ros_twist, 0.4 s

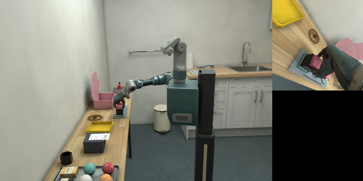R 537 -383 900, 8 -35 -93, 98 19 1, 28, tips 15 16 124, 15 73 126, 6 45 63, -10 43 56, -22 42 51. Base. Camera 8 1229 1501, 22 -94 -27, -97 -22 -4

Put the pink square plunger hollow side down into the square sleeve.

twist: {linear: {x: 0.002, y: 0.020, z: 0.054}, angular: {x: 0.00, y: 0.00, z: 0.00}}
gripper: {position: 0.046}
thumb: {thumb_x: 0.001, thumb_y: -0.036, thumb_z: 0.000}
index: {index_x: 0.003, index_y: 0.042, index_z: 0.000}
middle: {middle_x: 0.000, middle_y: -0.003, middle_z: 0.015}
ring: {ring_x: 0.000, ring_y: -0.003, ring_z: 0.011}
little: {little_x: -0.001, little_y: -0.003, little_z: 0.007}
cmd_vel: {linear: {x: 0.000, y: 0.000}, angular: {z: 0.000}}
